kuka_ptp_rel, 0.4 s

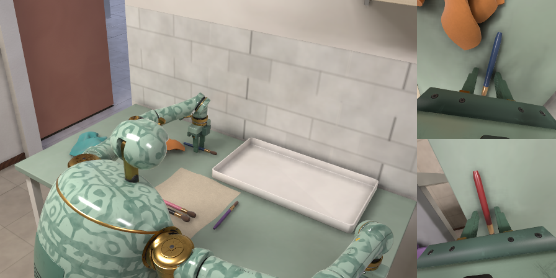R joints 123 71 -98 78 -125 115 -44, 567 -523 16, -1 0 -100, -22 97 1, 35. L joints 112 33 -80 44 -139 121 77, 716 358 14, -1 1 -100, 95 30 -1, 36. Torso joints 110. Base. Camera -290 -861 972, 57 65 -50, 76 -64 2

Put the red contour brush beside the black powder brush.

R: PTP_REL {A1 -0.11, A2 -0.15, A3 -0.01, A4 -0.20, A5 0.05, A6 -0.07, A7 -0.02}
R: GRIP(27.2)
L: PTP_REL {A1 -0.07, A2 -0.11, A3 -0.02, A4 -0.26, A5 0.04, A6 -0.05, A7 -0.09}
L: GRIP(28.3)
